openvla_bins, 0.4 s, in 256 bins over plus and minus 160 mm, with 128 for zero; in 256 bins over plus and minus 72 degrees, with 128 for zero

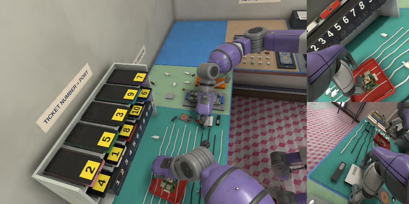R 237 83 866, 15 68 71, -30 72 -63, 31, tips 15 15 109, 16 78 109, 7 44 68, -10 41 60. L 52 251 669, 15 68 71, 88 24 -42, 12, tips 18 -28 107, 18 -66 108, 6 -44 74, -10 -40 66. Base. Camera 719, -15 -68 -71

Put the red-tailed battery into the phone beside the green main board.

130 90 121 128 128 128 42 128 130 128 128 126 127 128 128 127 128 128 127 128 128 128 128 128 128 32 128 128 128 128 128 128 128 128 128 128 128 128 128 128 128
